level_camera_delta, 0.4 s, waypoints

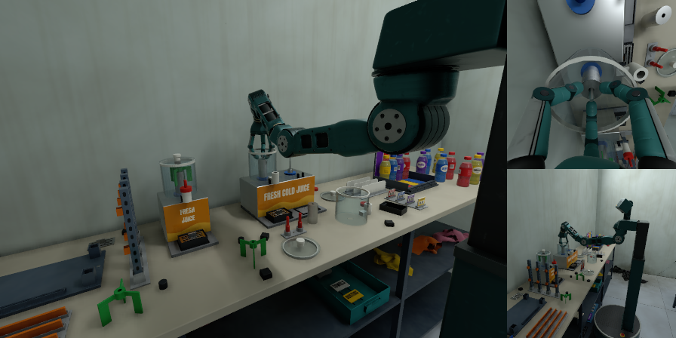R 31 194 1011, 0 100 0, -17 0 -99, 30, tips 0 -24 153, 20 11 152, -21 12 153. Base. Camera 452, -1 24 97, 100 4 0

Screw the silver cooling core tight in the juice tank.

R501512500500491500499t500500500i500500500m500500500
